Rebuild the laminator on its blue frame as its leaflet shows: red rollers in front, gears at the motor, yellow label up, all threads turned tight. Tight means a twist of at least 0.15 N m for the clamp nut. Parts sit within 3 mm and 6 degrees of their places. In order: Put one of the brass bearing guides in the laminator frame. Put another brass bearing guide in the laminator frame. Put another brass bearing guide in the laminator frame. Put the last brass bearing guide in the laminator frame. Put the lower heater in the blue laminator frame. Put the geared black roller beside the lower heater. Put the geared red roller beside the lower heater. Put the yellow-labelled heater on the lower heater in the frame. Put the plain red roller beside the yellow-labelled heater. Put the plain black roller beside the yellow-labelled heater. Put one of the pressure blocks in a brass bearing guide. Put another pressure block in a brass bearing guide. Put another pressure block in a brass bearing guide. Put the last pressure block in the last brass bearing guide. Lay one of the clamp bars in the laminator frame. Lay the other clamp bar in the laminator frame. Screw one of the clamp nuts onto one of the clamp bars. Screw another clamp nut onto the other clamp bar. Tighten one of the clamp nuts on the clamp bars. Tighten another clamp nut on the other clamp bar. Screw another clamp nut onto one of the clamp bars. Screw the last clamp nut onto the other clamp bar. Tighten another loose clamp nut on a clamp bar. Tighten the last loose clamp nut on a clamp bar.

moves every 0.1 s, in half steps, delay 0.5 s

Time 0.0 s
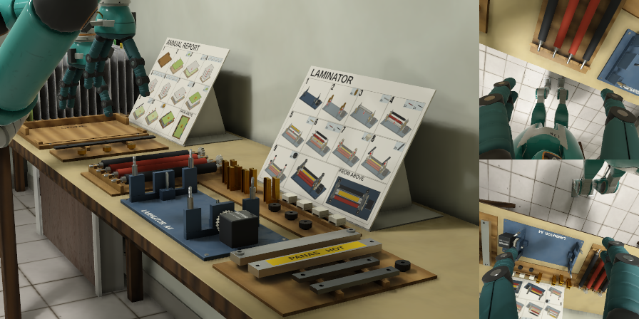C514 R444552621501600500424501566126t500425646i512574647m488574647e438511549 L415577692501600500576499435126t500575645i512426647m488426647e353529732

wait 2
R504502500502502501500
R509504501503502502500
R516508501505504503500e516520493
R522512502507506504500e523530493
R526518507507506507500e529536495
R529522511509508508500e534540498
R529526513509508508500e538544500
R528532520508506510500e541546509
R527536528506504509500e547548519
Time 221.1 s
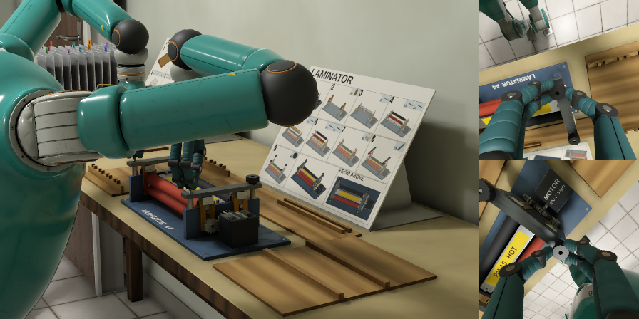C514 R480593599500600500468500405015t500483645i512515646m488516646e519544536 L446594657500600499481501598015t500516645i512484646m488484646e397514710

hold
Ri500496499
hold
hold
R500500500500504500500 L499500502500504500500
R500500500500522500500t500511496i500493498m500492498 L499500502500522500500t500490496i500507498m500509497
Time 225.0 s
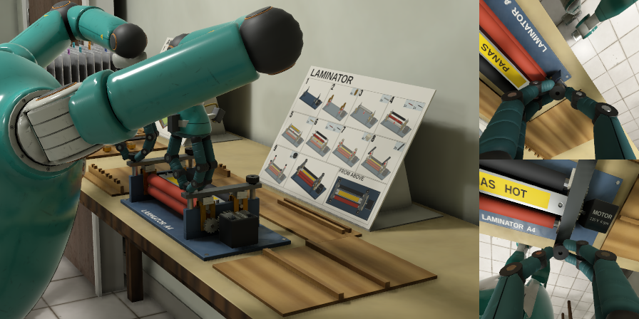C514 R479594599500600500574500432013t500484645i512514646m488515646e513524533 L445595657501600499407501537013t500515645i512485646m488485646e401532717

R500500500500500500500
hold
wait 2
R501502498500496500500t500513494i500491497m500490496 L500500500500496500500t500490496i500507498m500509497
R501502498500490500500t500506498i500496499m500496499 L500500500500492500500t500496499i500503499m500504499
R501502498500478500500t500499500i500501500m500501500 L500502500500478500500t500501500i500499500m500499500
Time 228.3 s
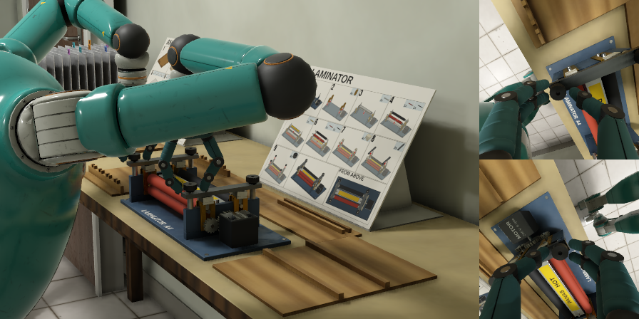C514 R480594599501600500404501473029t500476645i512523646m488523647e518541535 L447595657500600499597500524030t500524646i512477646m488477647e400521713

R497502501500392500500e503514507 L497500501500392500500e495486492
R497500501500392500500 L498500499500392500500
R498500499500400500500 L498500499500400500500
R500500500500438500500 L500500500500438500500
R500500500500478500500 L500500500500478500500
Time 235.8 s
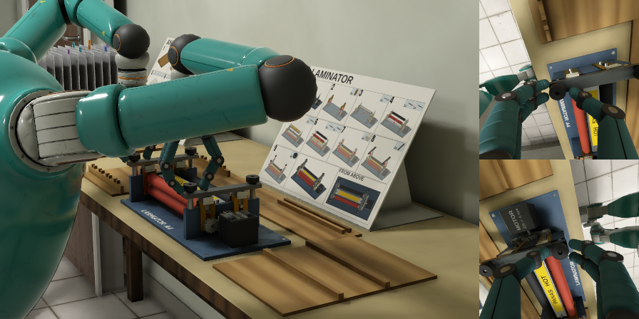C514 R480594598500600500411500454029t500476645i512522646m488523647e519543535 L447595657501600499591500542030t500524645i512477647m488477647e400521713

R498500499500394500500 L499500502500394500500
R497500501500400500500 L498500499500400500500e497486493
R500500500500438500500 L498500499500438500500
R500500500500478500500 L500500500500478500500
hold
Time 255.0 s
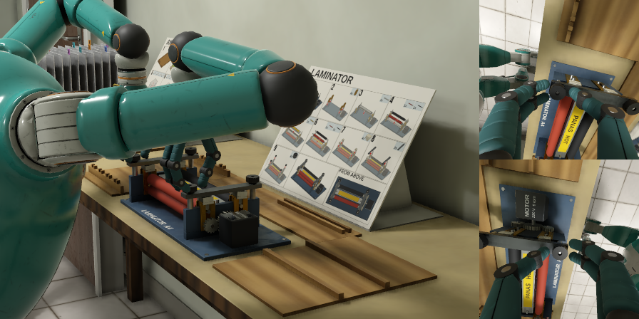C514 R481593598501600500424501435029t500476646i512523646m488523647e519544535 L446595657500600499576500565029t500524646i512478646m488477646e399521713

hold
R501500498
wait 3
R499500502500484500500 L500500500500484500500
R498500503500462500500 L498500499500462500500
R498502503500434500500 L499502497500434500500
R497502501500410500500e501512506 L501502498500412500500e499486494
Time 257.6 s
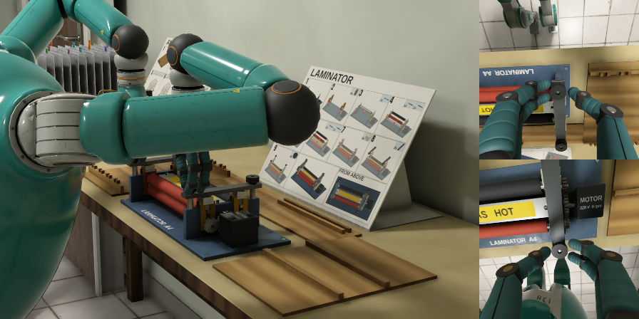C514 R480594598500600501544501410023t500480646i512520647m488520647e520551537 L446596657500600499460501592024t500521646i512480646m488480646e398517712

R500500500500598500500t500516493i500487495m500487495 L500500500500596500500i500511496m500510496
R501498498500604500500t500513495i500489496m500489496 L500500500500604500500m500510497
R501498498501604503500t500512496i500490497m500490497 L502500501500606500500i500510497e502510504
R501498498501606503500t500511496i500491497m500491497e496480491 L501498498500606500500i500509497m500509497
R501498498500606500500 L501498498501606498500t500488495i500511497m500511496
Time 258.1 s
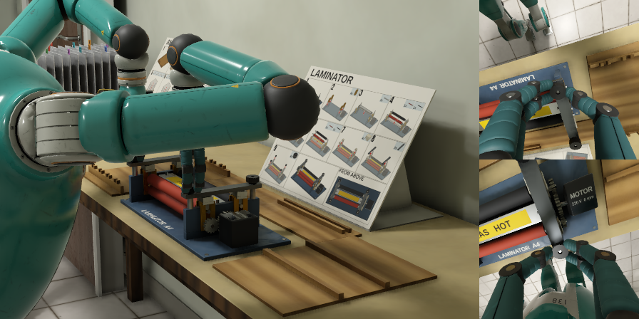C514 R480594599501600501516501401015t500483645i512514646m488517646e520549537 L446596657500600499488501599015t500517645i512484646m488485646e399519712

R501500498500606500500t500512495 L500500500500606500500t500486494i500512496m500512496
R501500498500606500500t500513494i500490496m500490496 L500500500500606500500t500488495i500511496m500510496e502510504
R501498498499604502500t500514494i500489496m500489496 L501500498500606500500t500489496i500509497m500509497
R500498500499606502500i500488496m500488496e495478497 L500500500501606498500t500490496i500508497m500508497
R500500500500606500500t500512495i500490496m500490496 L500500500501606498500t500489496i500509497m500509497
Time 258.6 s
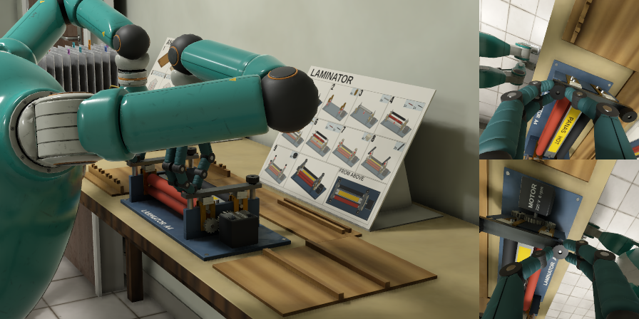C514 R480594598500600501429501430014t500483645i512514646m488516646e519545535 L446596657500600499574500567013t500516645i512485646m488486646e400521713

R501498498500606500500t500510496i500491497m500492497 L500500500500606500500t500487494i500510496m500510496e502510504
R501498498502606501500t500512495i500490496m500491496 L500500500500604500500t500486494i500511496m500511496
R500500500502606501500t500513495i500489496m500489496 L500500500500606500500e501506503
R500500500500604500500t500514494i500488495 L500500500500606500500
R500498500500604500500 L500500500500606500500
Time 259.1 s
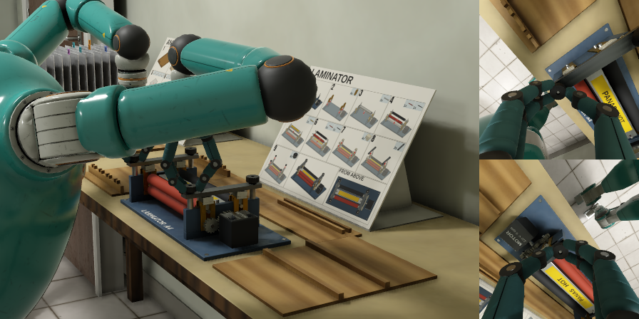C514 R480594598501600500405500531014t500484645i512514647m488516646e518540534 L446596657501600499594499465014t500517645i512485646m488486646e401525715

R500498500500606500500e495482497 L500500500500606500500e500508504
R500500500499606502500 L500500500500606500500t500491497i500507498m500507498
R500500500499606502500 L500500500500606500500t500490496i500508497m500508497
R502498501500606500500e493482496 L500500500500606500500t500491497i500507498m500507498e501510506
R503498499500606500500t500511495i500490496m500491497 L500500500500606500500
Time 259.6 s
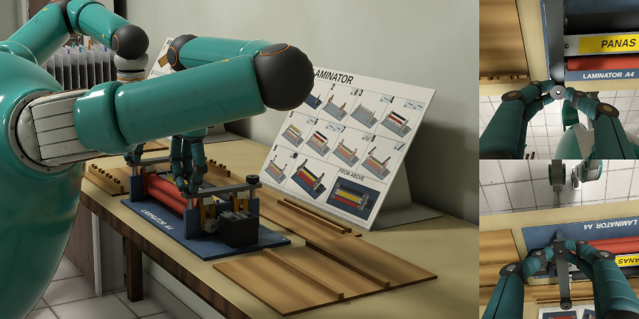C514 R480594598501600501473499596014t500484645i512514647m488516646e517536533 L446596656500600499523499403013t500516645i512485646m488487646e402528716

R501498498500606500500t500513495i500489496m500490497 L500500500500606500500t500490496i500508497m500508497
R503500499500606500500t500514494m500490496 L500500500500606500500e501510503
R503500499500606500500 L500500500500606500500t500488495i500509496
R503498499500606500500e492480497 L500500500500606500500i500510496m500508497e501508503
R503500499500602500500 L501500498500602500500t500487495i500512496
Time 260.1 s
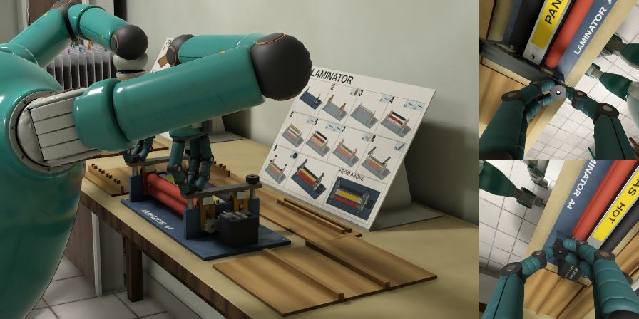C514 R479594598500600501566499575013t500484645i512514646m488515646e516532533 L446596657501600500431500428014t500517645i512485646m488486646e402531717

R502500497500576500500 L501500494499578502500t500487495i500515495
R502498497500550500500i500493497 L500500493499552502500i500517494m500502499
R501500494500540500500 L498498492500540500500
R498500496500486500500 L499498497500486500500m500499500
Ri500497498m500487495
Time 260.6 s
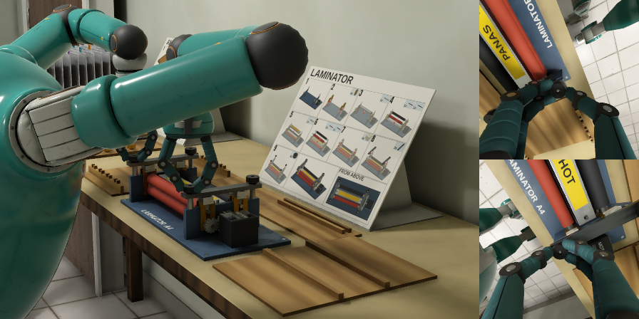C514 R479594599500600501600500496013t500483645i512512646m488515646e514529533 L446596658501600500400501508013t500516645i512483647m488490645e401533718

hold
hold
hold
R499500494500520500500
R499500494500544500500 Lt500489495i500516494
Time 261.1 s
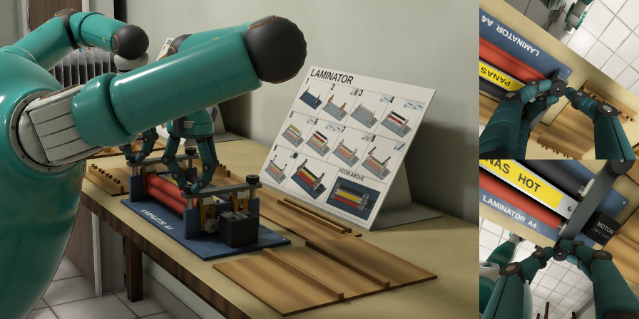C514 R480594600501600501592500460012t500484645i512509645m488517646e514528533 L446596658501600499410501544012t500516645i512482647m488493645e402535718

R500500496499556502500
R499500494499556502500t500514494i500496499m500485495e495488497 Li500517494m500499501
R497500493500536500500
Ri500499500m500483494
R499500497500494500500 L499500497
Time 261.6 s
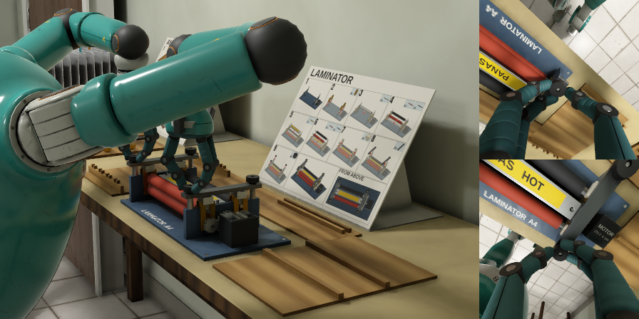C514 R480594600501600502589500454012t500484645i512510645m488517646e514528533 L446596658501600499408501539012t500516645i512482647m488492645e402535718

Ri500501500m500482493
hold
hold
hold
Rt500508497m500490497 Lt500493498i500510497
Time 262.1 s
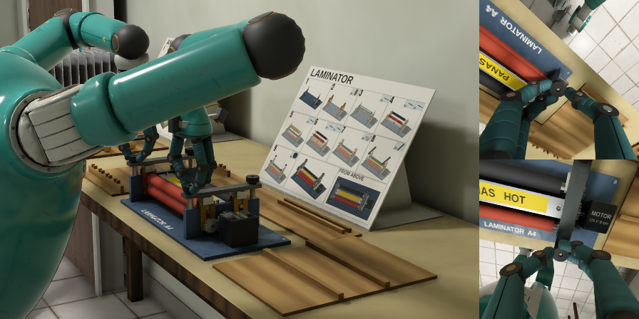C514 R480594600501600502571501429011t500485645i512507645m488519647e513526533 L446596658501600499408501539012t500516645i512482647m488492645e402535718

Rt500501500m500499500 Lt500499500i500501500m500499500
Rt500499500i500501500m500501500 Lt500501500i500499500
Rt500497500i500503500m500502500 Lt500503500i500497500m500497500
Rt500497499i500505500m500503499 Lt500504499i500497499m500495500
Rt500493500i500513501m500507500 Lt500507500i500493500m500487501
Rt500490500i500521501m500510500 Lt500510500i500492500m500480501
R498500499i500521501m500506500 Li500494500m500481501
Ri500511501m500502500 Lm500490501
Ri500503501 Lm500497500
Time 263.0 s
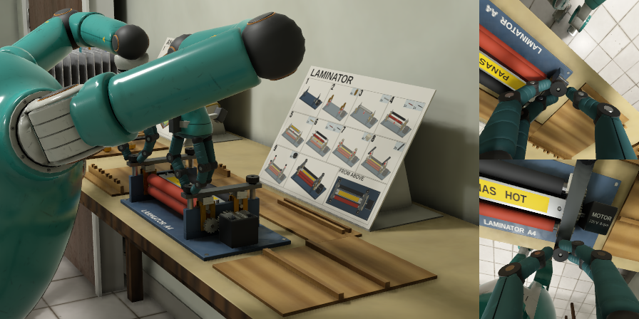C514 R480594600501600502572501431016t500481645i512508644m488521647e513526533 L446596658501600499408501540017t500519645i512479647m488491645e402535718

R500494500t500499501 L499492502
R500480500 L499480502
R507468497500494500500i500499500 L500468507500496500500
R519462488500482500500 L501462522500484500500
R529464480499474502500 L501464533500474500500
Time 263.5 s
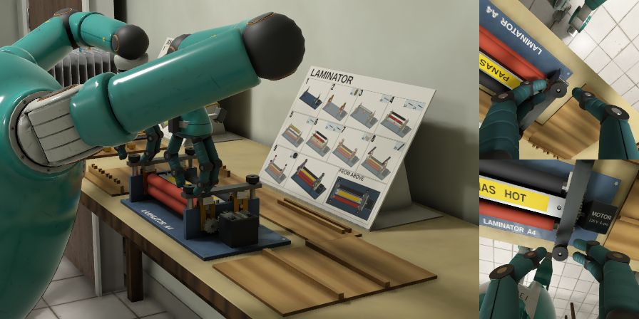C514 R480594600501600502572501431040t500472645i512530646m488528647e513526533 L446596658501600499408501539040t500529645i512472647m488471646e402535718

R533470478497468501500 L500470535500468500500
R534476479498466499500 L500474535502466501500
R531478479498464499500 L501476533502464501500
R531478479500464500500 L501478533500464500500
R531478479499464502500 L501478533500466500500
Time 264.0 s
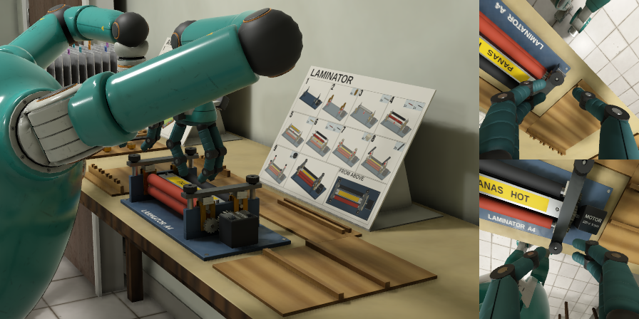C514 R483587598501600502578501438040t500471646i512528647m488528647e512525530 L446589661501600499405501532040t500529645i512472647m488472646e399533718

R531478479497466501500 L500478535502466501500e474490500
R531478479498466499500 L501476536502464501500e478488498
R531478479500468500500 L501476533500468500500
R525482482500476500500 L499482528500476500500
R516490489498486499500 L500488519500486500500
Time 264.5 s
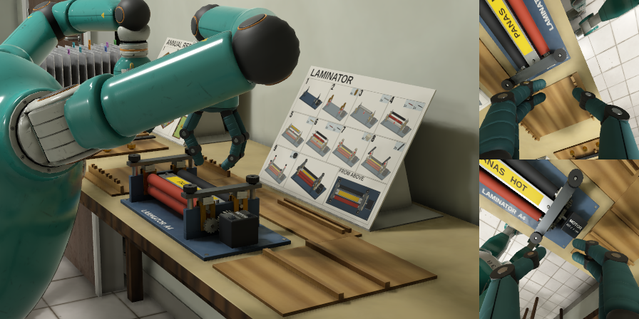C514 R492581592500600501594501466040t500471646i512528647m488528647e511526520 L446582671501600500400501500040t500529645i512472647m488472646e391531719

R508494495498494499500
L501500503
hold
L500500500
hold
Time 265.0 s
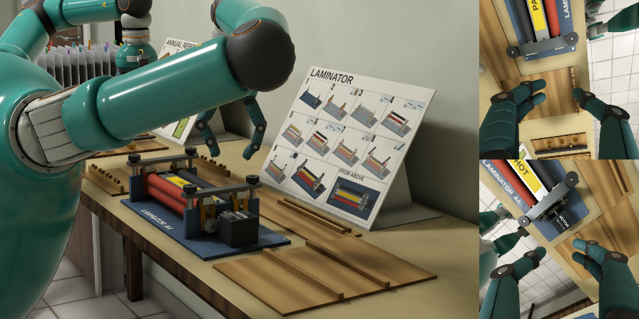C514 R499575586499600500600501493040t500471646i512528647m488528647e509527514 L446576679500600500404500472040t500529645i512472647m488472646e384530719

hold
R499502502
hold
R501500503
hold
R500500500
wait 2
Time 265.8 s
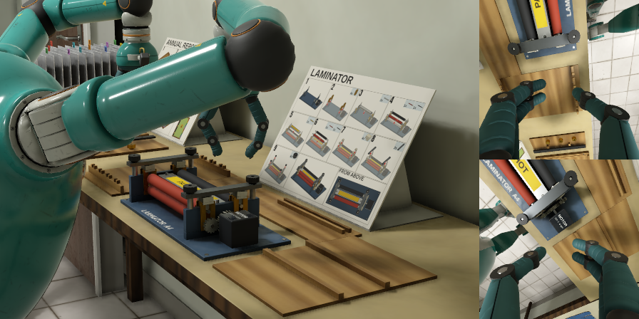C514 R499575586500600500600500494040t500471646i512528647m488528647e509527514 L446576680500600500404500471040t500529645i512472647m488472646e384530719

hold
hold
hold
hold
hold
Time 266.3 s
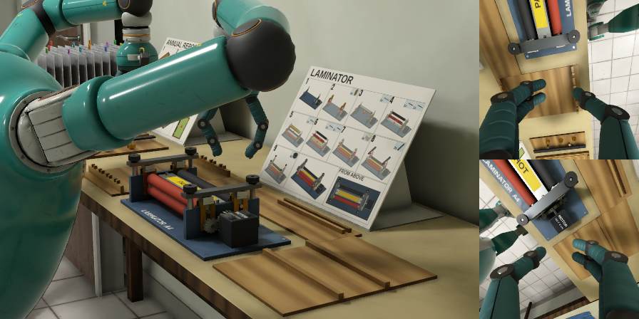C514 R499575586500600500600500494040t500471646i512528647m488528647e509527514 L446576680500600500404500471040t500529645i512472647m488472646e384530719

hold
hold
hold
hold
hold
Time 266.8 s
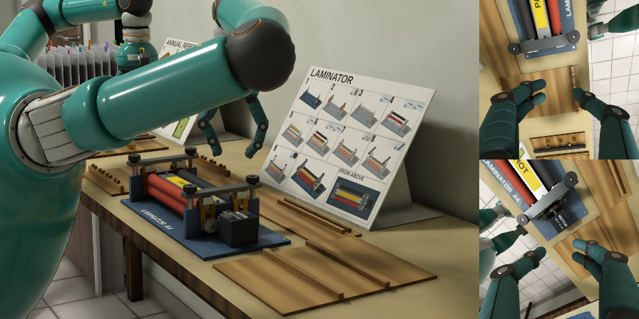C514 R499575586500600500600500494040t500471646i512528647m488528647e509527514 L446576680500600500404500471040t500529645i512472647m488472646e384530719

done
